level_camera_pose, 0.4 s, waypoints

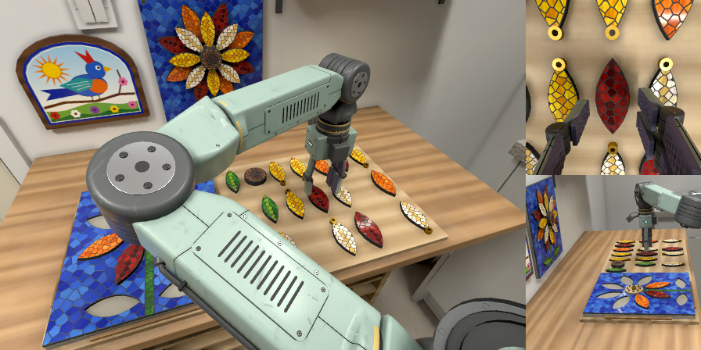R 135 426 469, 0 100 0, 96 0 29, 50. Base. Camera 485, 0 65 76, 100 -1 0
R534607367500600500596500529050 B500500500

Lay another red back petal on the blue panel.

R533612368500600500595500530050
